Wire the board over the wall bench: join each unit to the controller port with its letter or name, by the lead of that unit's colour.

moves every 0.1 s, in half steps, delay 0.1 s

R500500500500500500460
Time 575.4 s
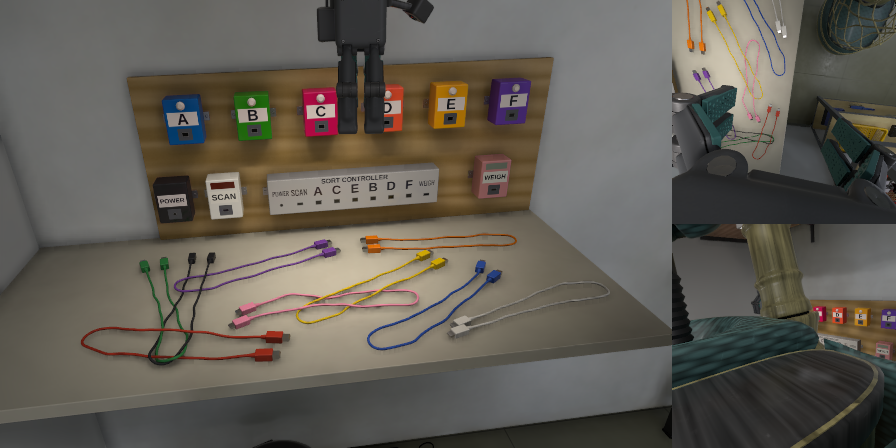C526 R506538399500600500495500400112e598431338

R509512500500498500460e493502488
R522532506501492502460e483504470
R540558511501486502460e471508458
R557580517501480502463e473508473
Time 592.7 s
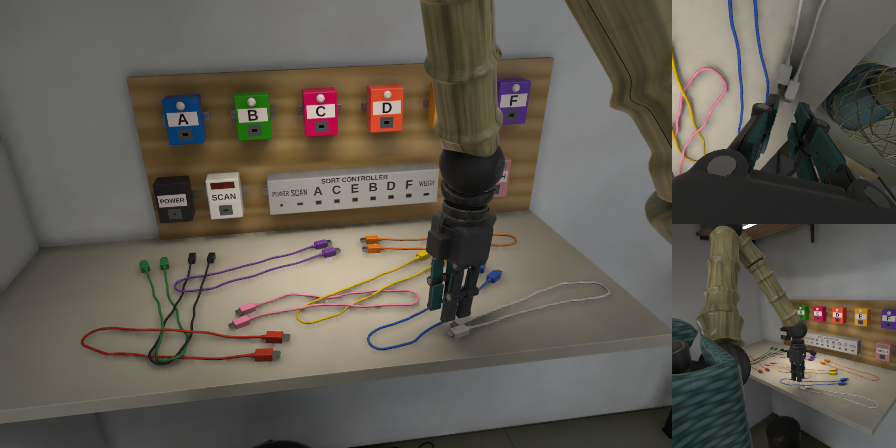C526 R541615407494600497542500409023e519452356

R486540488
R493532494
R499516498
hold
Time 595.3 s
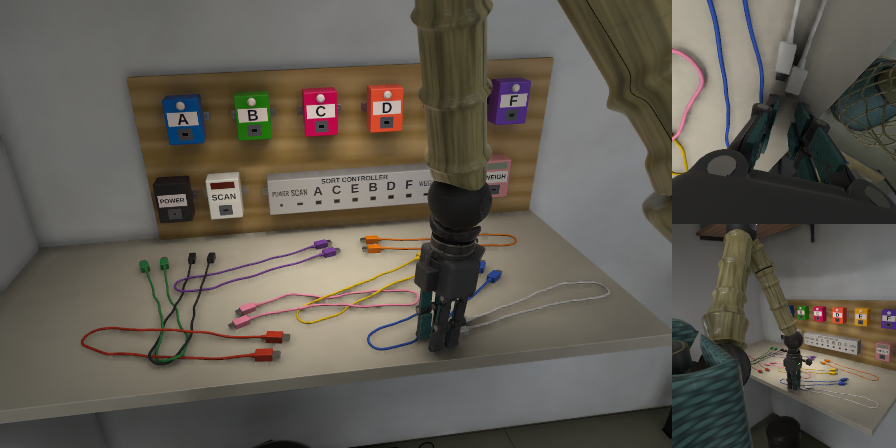C526 R537626404493600498541500409023e524455367

R510502509
R507502506498502501500
R503500501
hold
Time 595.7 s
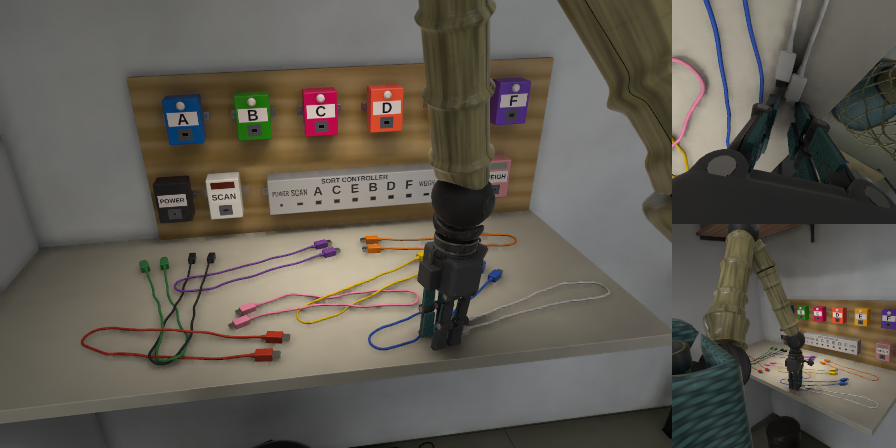C526 R539626405493600497540500409023e525455368

hold
hold
R500500500501500497477
hold
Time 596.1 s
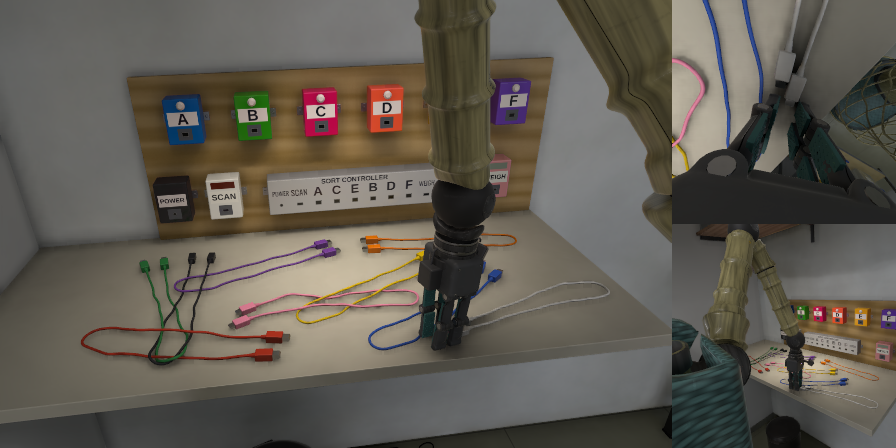C526 R539626405493600497540500409023e525455369

R499500498500500500500
hold
R502488499
R499468498
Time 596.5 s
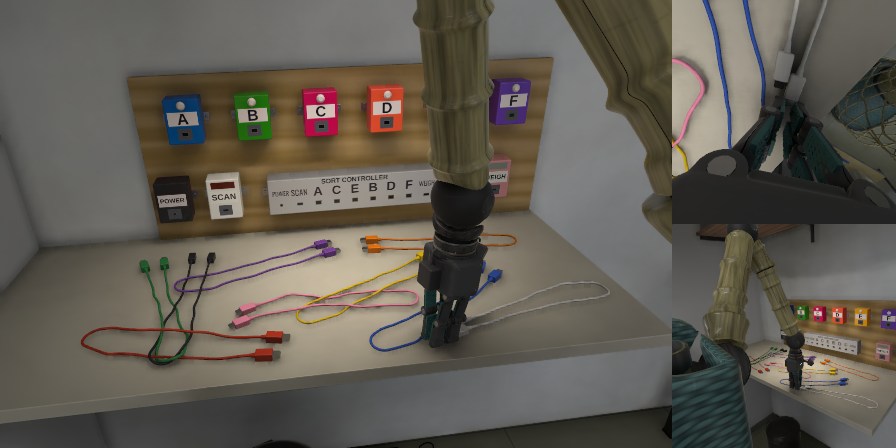C526 R539626405494600497540500408010e524456368

R506448499e472482436
R523434503500504500500e474480429
R551444513500508500500e499482463
R584476523500514500500e530490520
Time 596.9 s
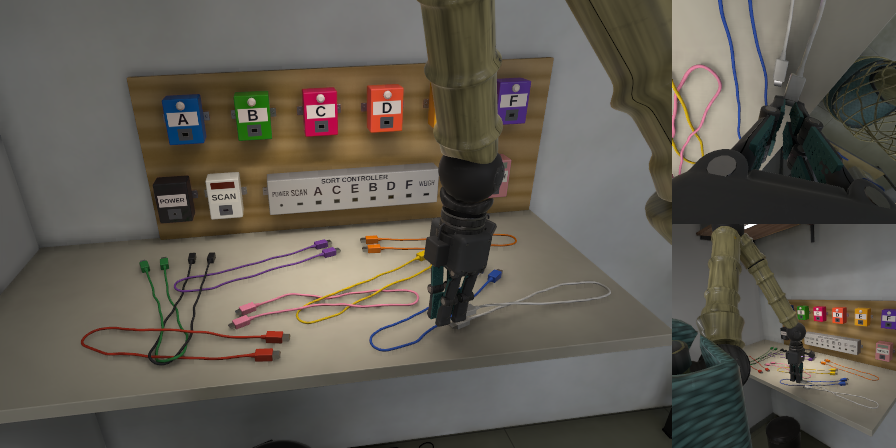C526 R542614406493600498539500408010e520452356

R602506530500518500500e553502562
R605520531499518498500
R584530523499514498500
R549542512501508497500
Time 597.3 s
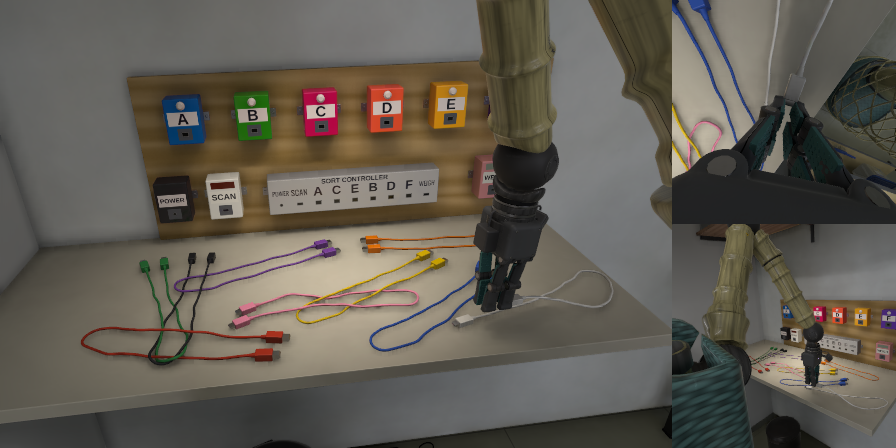C526 R563615413492600498527500404010e531451366

R522548506e541522561
R505544502e532520549
R500530500e525514533
R499512498e513506514
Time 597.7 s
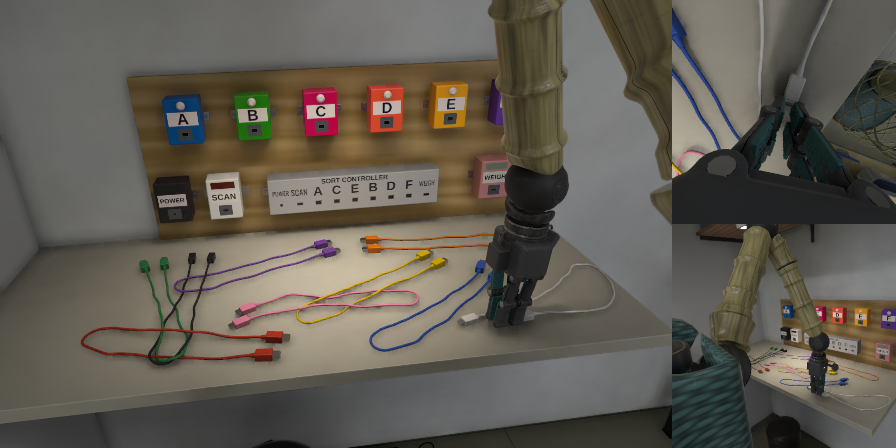C526 R567625414493600498525500403010e541455380

Re503500503
hold
hold
hold
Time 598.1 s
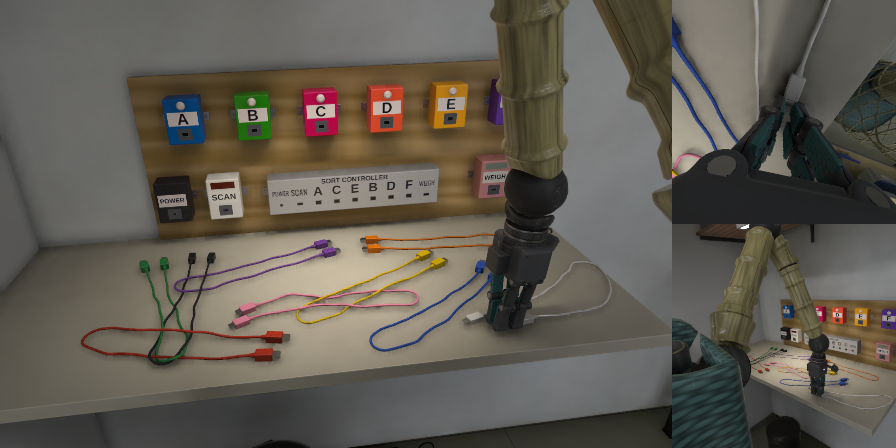C526 R567626414493600498525500403010e542456382

hold
hold
hold
hold
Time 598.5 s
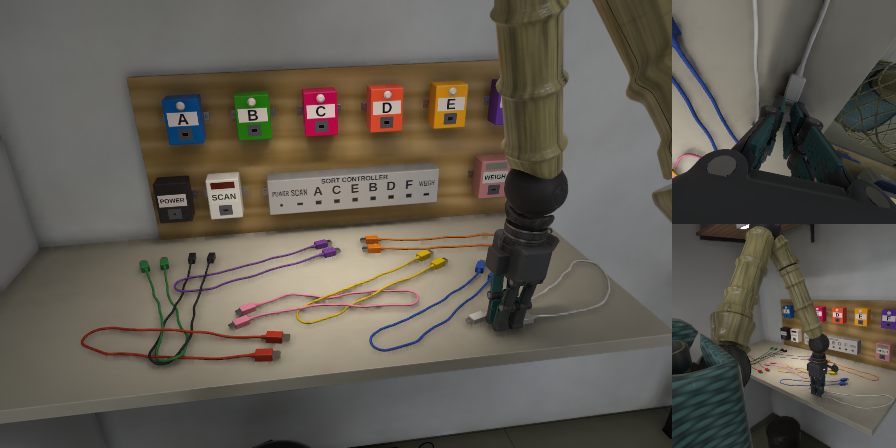C526 R567626414493600498525500403010e542456382

hold
hold
R499498498500500500532
hold
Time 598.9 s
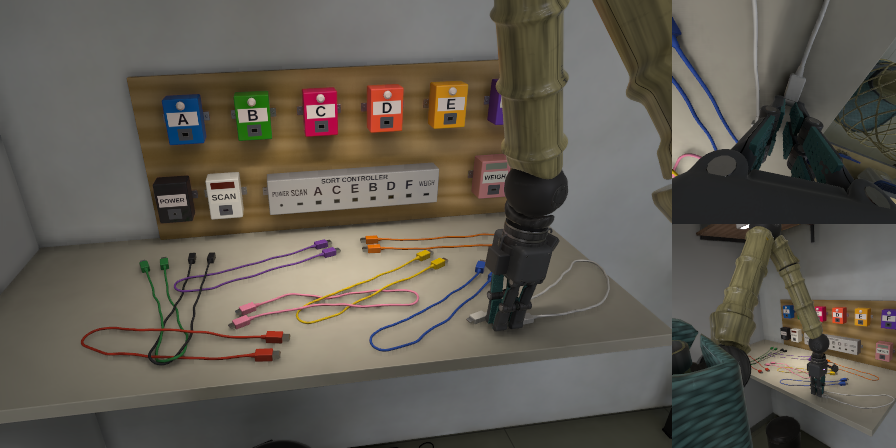C526 R567626414493600498525500403010e542456382

hold
hold
hold
R502486499
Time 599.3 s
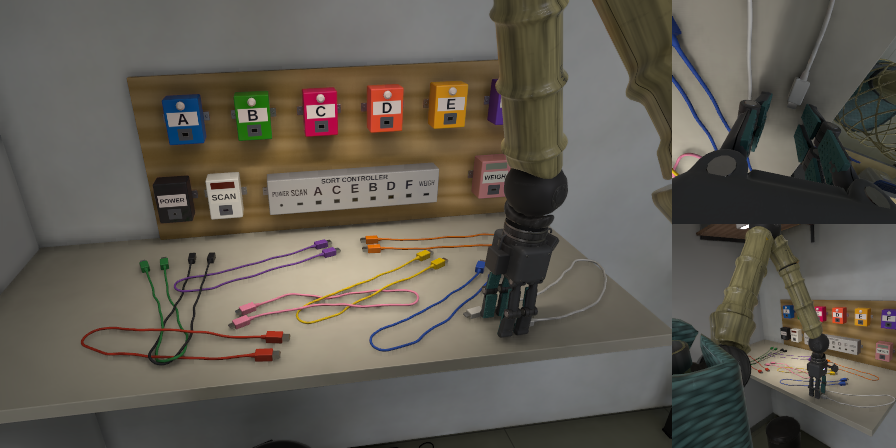C526 R567625414493600498525500403042e542456381

R500466500
R493450509500502500500e447488449
R481440528500504500500e429496441
R466448556499506503500e427510457
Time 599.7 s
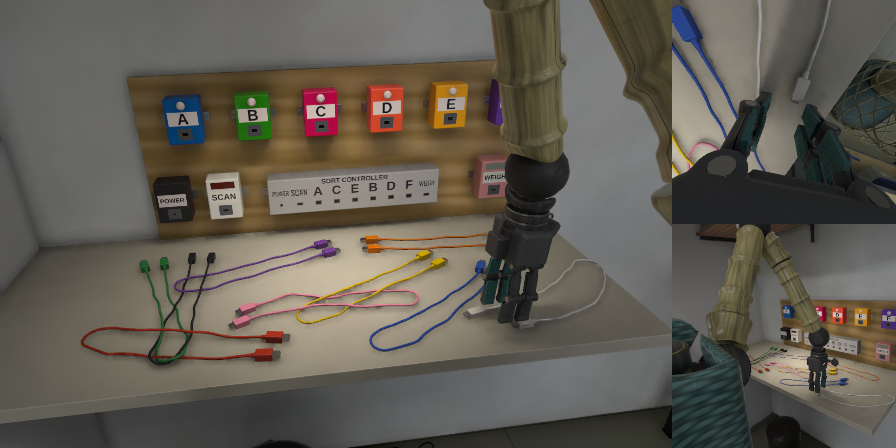C526 R565616417493600499523500403042e532453371

R451466582499510503500e433526485
R443480599499512503500e441536506
R438484603499510503500e452538514
R437482601500510504500e460538517
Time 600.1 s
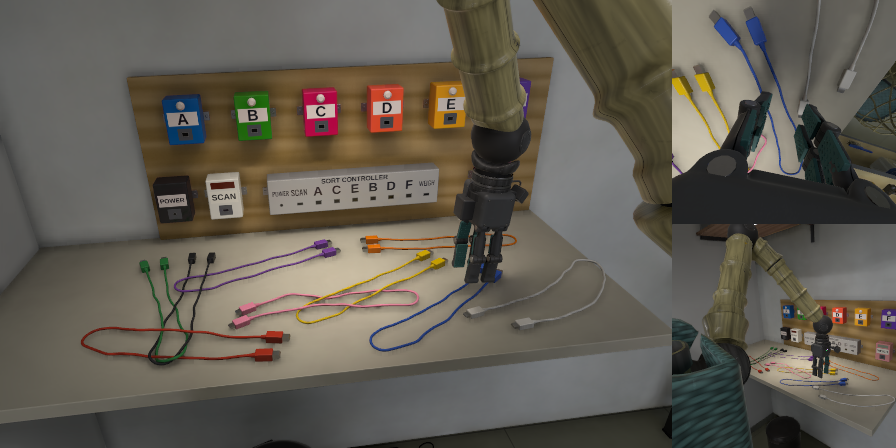C526 R555610434492600498517499401042e521458369

R439480601502512504500e466538521
R441480602502512504500e471538523
R440482602502512504500e475538528
R440482602502512504500e480540530
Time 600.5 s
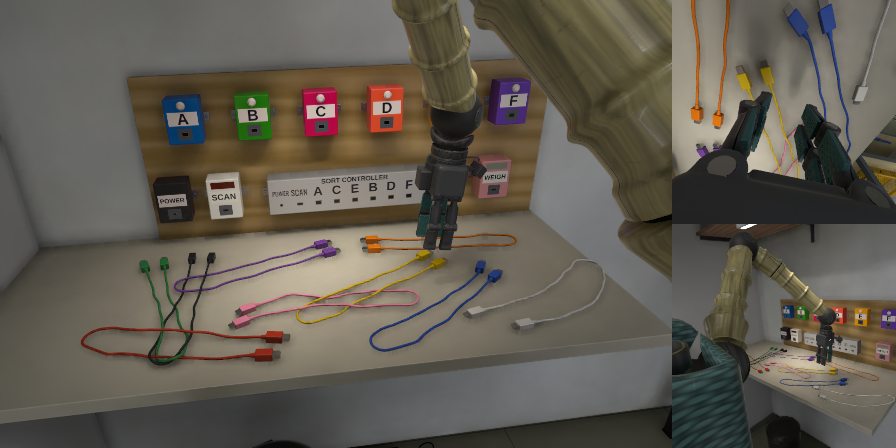C526 R542606456490599498509499400042e512467373

R439482601502512504500e485542535
R442482597502512504500e487542536
R445482595502512506500e492540536
R454484581502508506500e496534532
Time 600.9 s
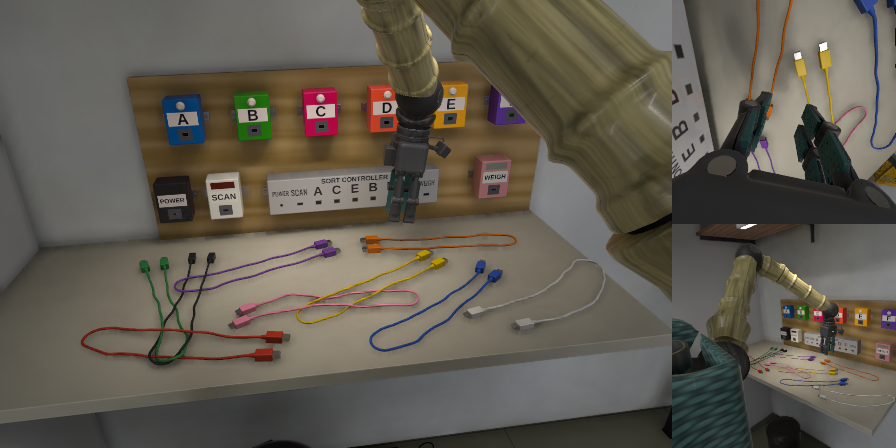C526 R528602477488599499500499400042e507477380

R466488558502506504500
R481492532
R493496509503502501500
R499496498
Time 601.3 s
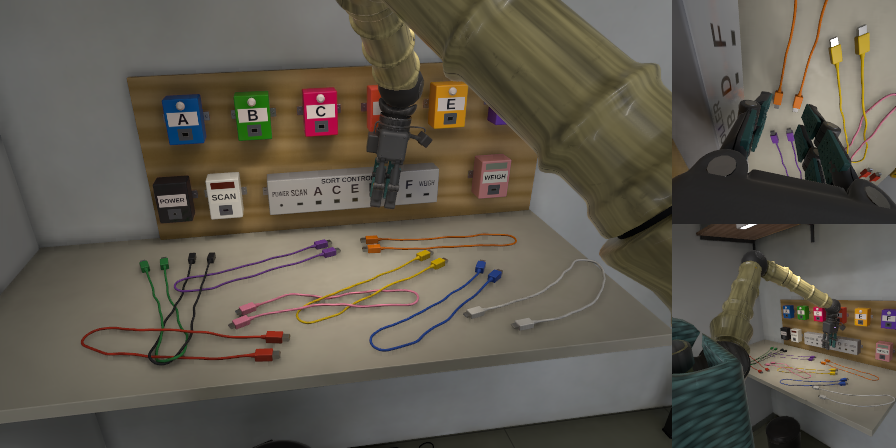C526 R522601489486599500496499400042e506483386

hold
hold
hold
hold
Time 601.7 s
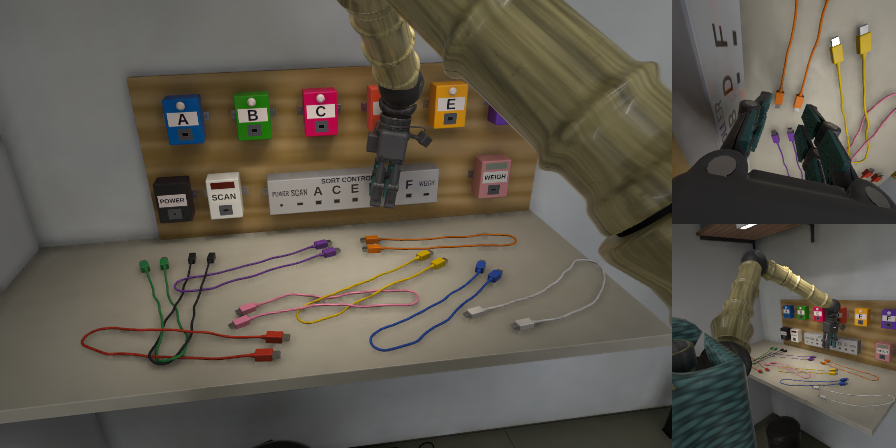C526 R522600488486599501496500400042e506482385

hold
R501518502500498500488
R501540506500494500500
R501562513498490501500e509530535
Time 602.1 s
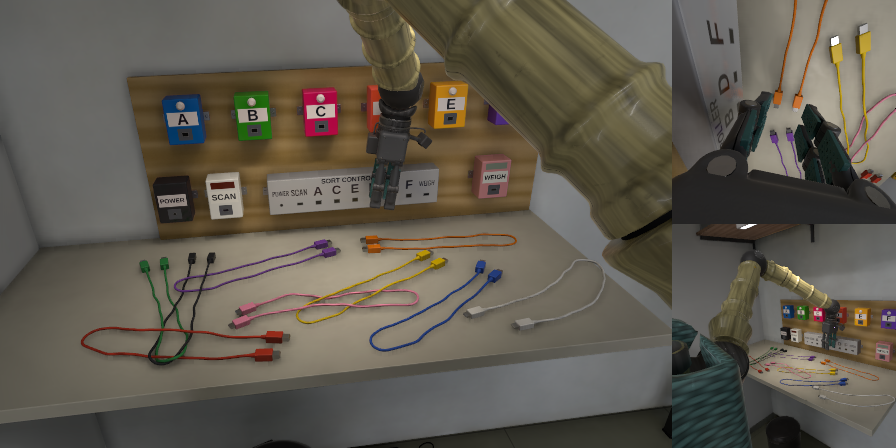C526 R521602488486599501497500400038e506483386

R502572514500488500500e508536538
R501568508500488500500e508534534
R499556503501492502500e507528527
R498544496503496501500
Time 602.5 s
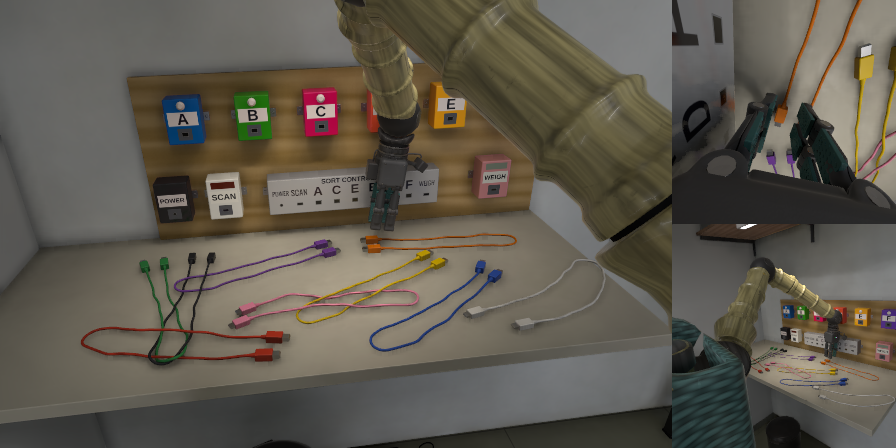C526 R522618491486599498505499400030e508490393

R499534492
R500520491
R502508490
R500500489500500500500
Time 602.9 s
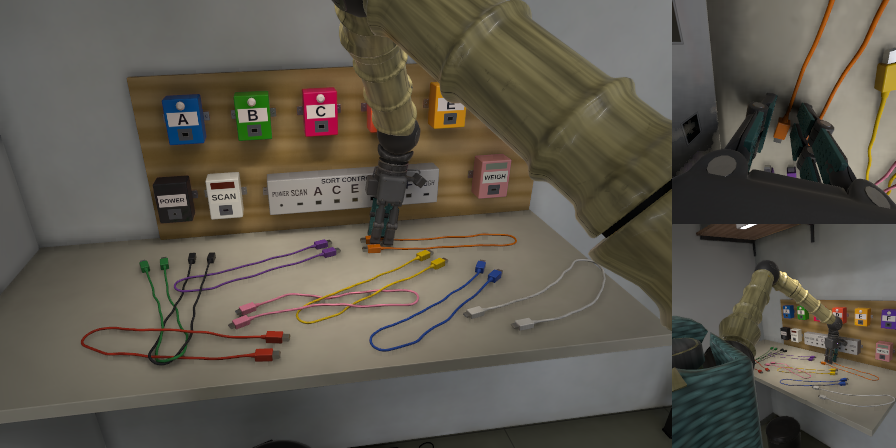C526 R522626492486599499506500400030e509492395

hold
hold
hold
hold
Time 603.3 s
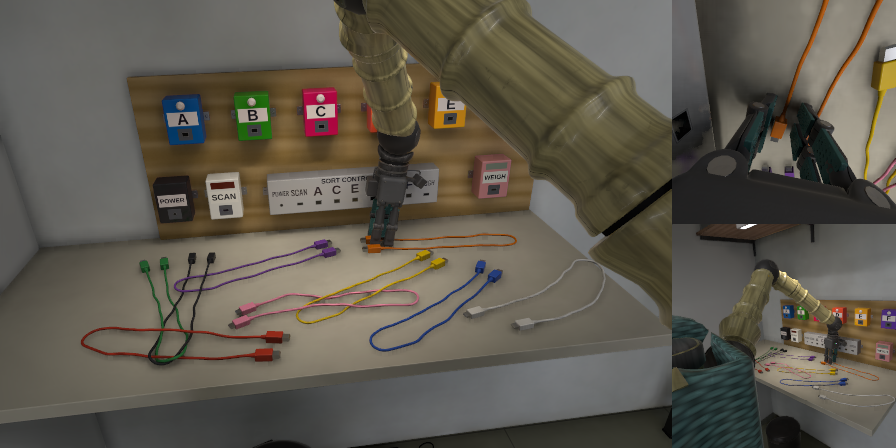C526 R522625490486599499506500400030e508491394

hold
R501506502
R502508504
hold
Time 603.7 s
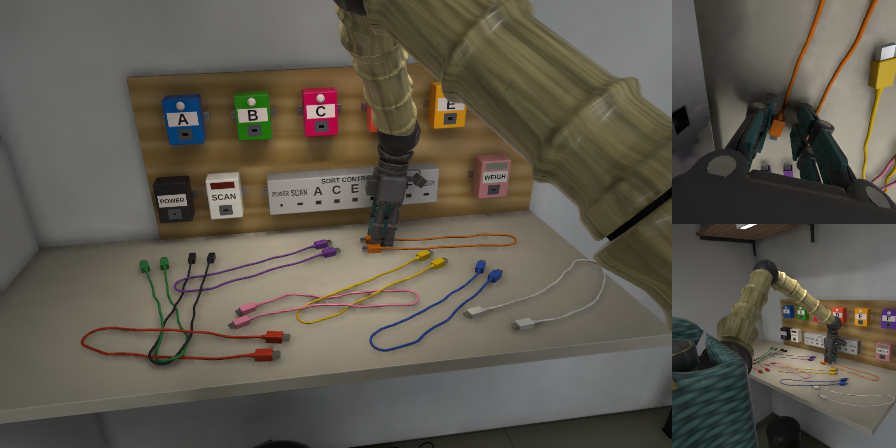C526 R522625490486599499506500400030e509492396

hold
hold
hold
R501504502500500500470
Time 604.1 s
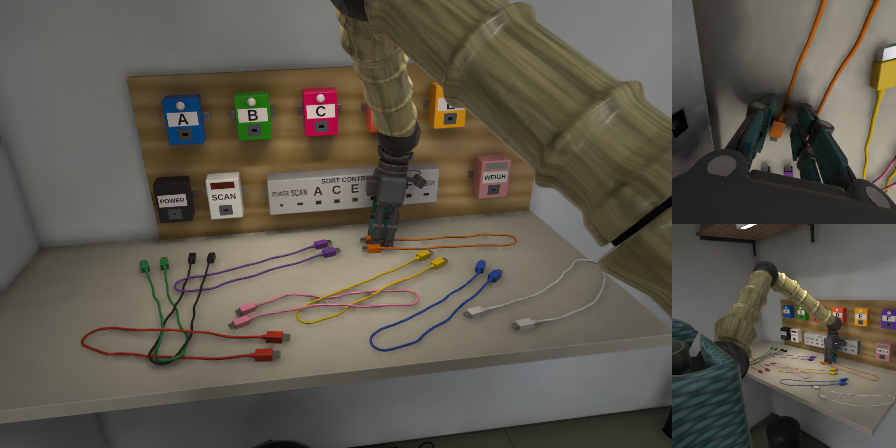C526 R522626491486599499506500400030e509495398

hold
hold
hold
R501492493
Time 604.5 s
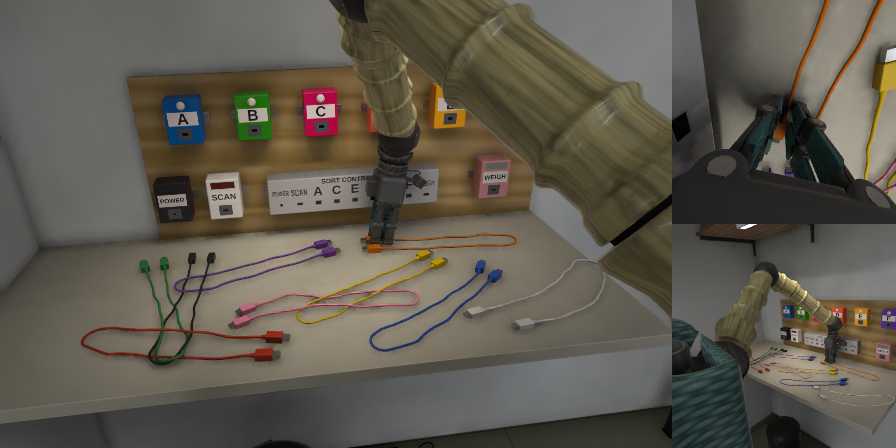C526 R522626491486599499506500400016e509495398

R502474484
R503452481500508500500e489472470
R506430484500524500500e480472463
R509428485500542500500e475480463
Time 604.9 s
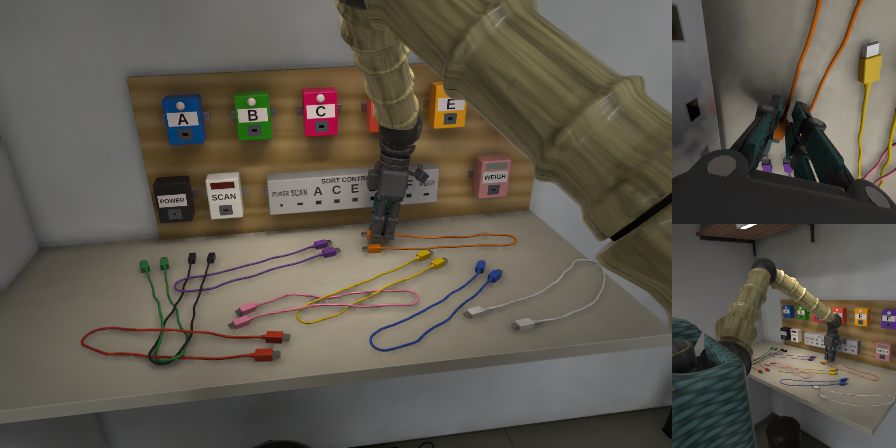C526 R523618489486599500498500400016e507489392

R509440485500558500500e470494467
R511458484500566500500e465512474
R511468484500568500500e462522482
R512474488499570498500
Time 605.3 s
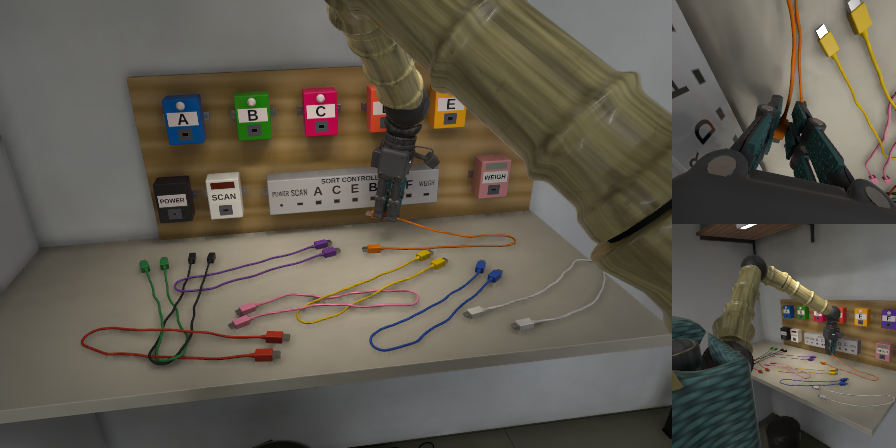C526 R525608487487599507453500412016e499486382

R514476492499570498500
R513480494500570500500e462536488
R514484498500572500500e460540487
R513492505498572501500e462542488
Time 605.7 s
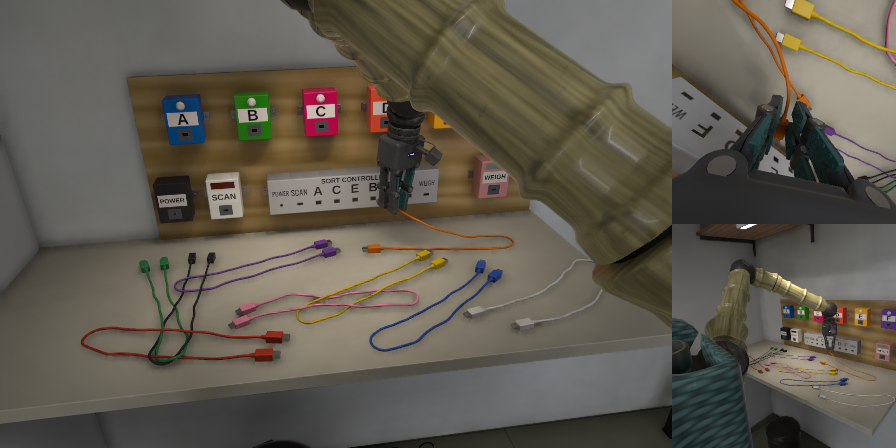C526 R527602484492599512418500443016e493490378

R513504510498572501500e464546492
R511514510500556500500
R504522509500530500500
R500522509500512500500
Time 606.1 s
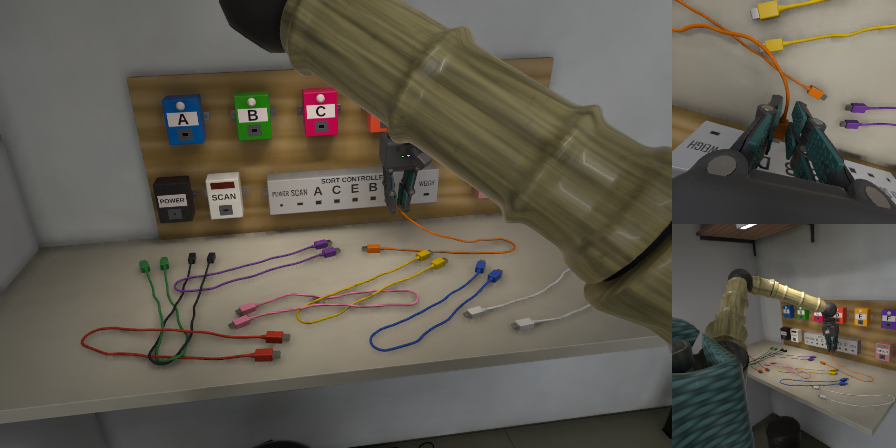C526 R530605487498599514401500486016e485500377

R499510507
R498502505
R500500504
hold
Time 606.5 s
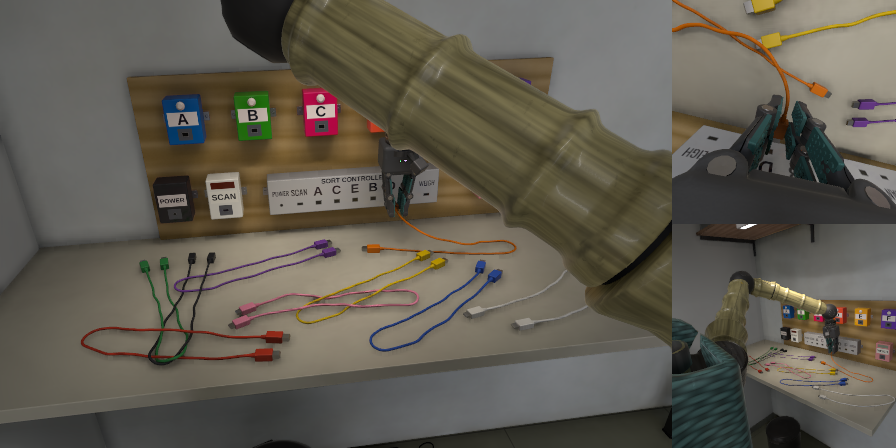C526 R529606488498599514401500487016e486502378

hold
hold
hold
hold
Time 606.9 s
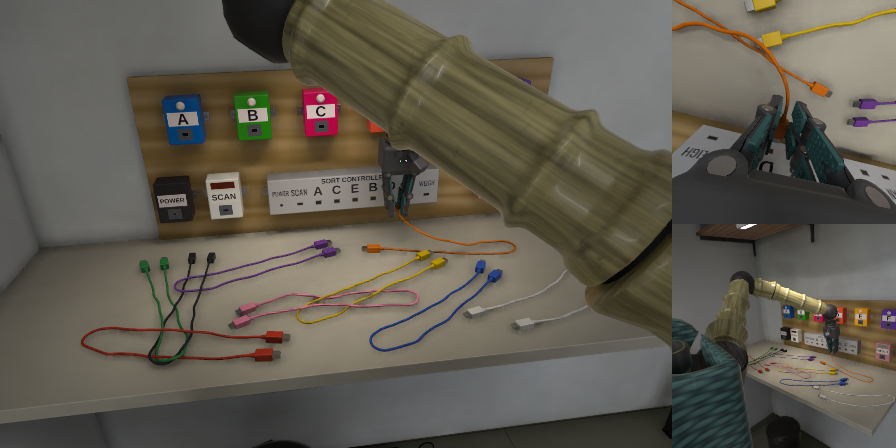C526 R529606489498599514401500487016e486502379

R501496497
R501494497
hold
hold
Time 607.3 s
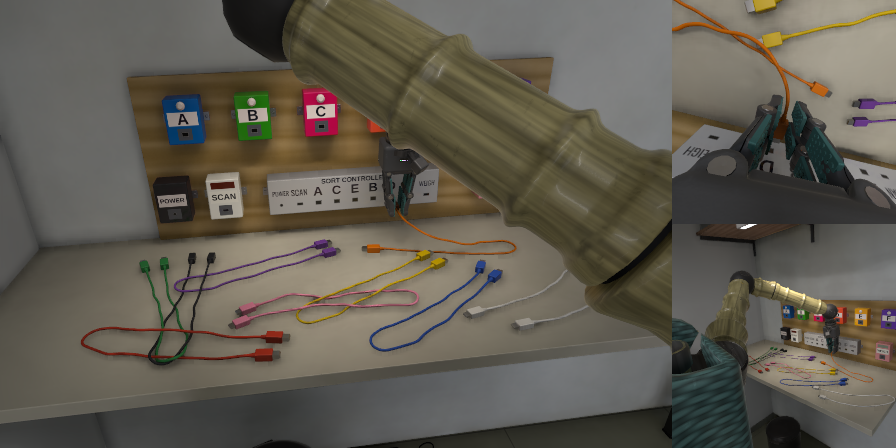C526 R529606488498599514401500487016e486502379

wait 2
R501496502
R502496506
R501496508
R501498508
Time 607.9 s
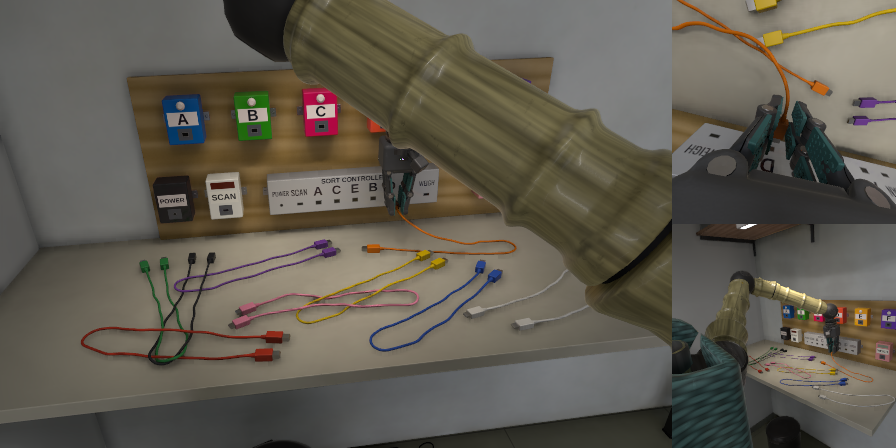C526 R529606489498599514401500487016e486502379

R501496508e498510505
R502496506e497510503
R502498506e502504504
R501498508
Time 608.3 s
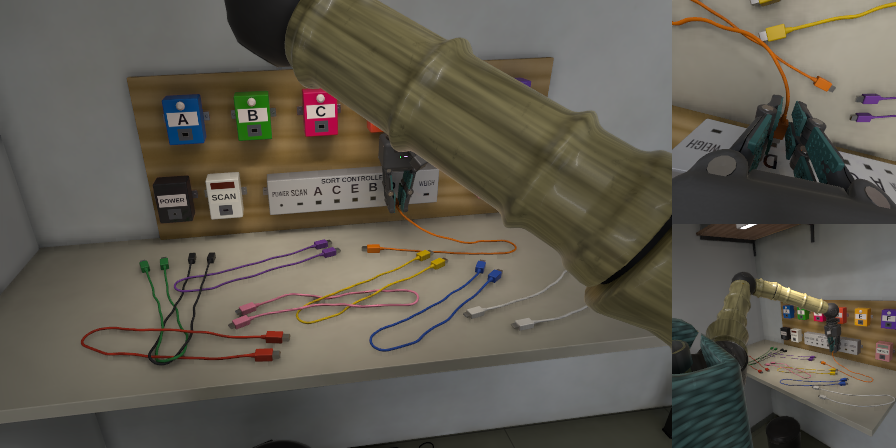C526 R530605491498599514401500487016e486503380

R500498509
R500498509
R499498507
R499498507
